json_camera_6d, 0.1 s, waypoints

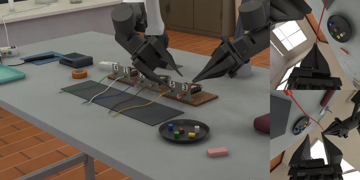R 100 -28 1174, 59 58 -56, 68 -73 -4, 40. L 151 -26 1097, -84 49 -22, 53 83 -19, 1. Camera 1293, -4 -94 -33
{"right": {"position": [0.100, -0.028, 1.174], "rotation": [0.426, 0.358, 0.831, 0.684, -0.729, -0.037], "gripper": 0.040}, "left": {"position": [0.151, -0.026, 1.097], "rotation": [-0.090, 0.273, 0.958, 0.529, 0.828, -0.186], "gripper": 0.001}}

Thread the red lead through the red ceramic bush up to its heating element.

{"right": {"position": [0.101, -0.032, 1.175], "rotation": [0.445, 0.212, 0.870, 0.738, -0.637, -0.222], "gripper": 0.040}, "left": {"position": [0.150, -0.027, 1.098], "rotation": [-0.084, 0.274, 0.958, 0.523, 0.831, -0.192], "gripper": 0.000}}
